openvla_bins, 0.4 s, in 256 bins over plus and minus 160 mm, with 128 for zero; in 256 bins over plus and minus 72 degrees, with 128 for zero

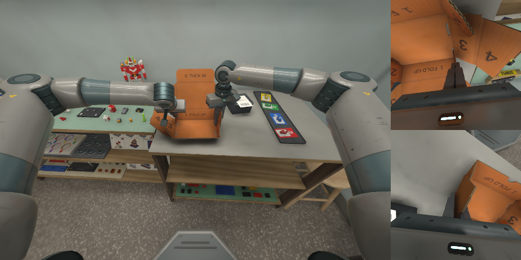R 114 -37 678, -1 70 71, -95 21 -22, 9. L -106 -82 699, 0 14 99, -100 0 0, 2. Base. Head 0 45. Camera 499, 0 -71 -71

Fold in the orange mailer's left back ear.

127 128 128 128 130 129 0 128 137 125 148 128 128 0 128 128 128 128 128
